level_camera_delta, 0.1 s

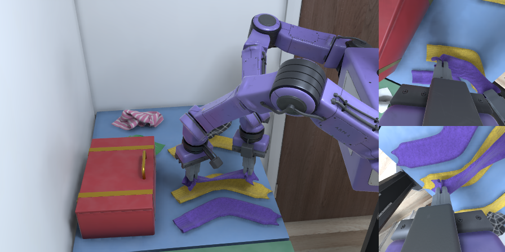R 162 804 930, 1 100 1, -93 0 38, 4. L -7 805 909, -8 99 15, 87 0 48, 3. Base. Camera 890, -1 57 82, 100 2 0

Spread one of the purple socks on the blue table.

R503502468500500500497 L504502464500499500497 B500500500
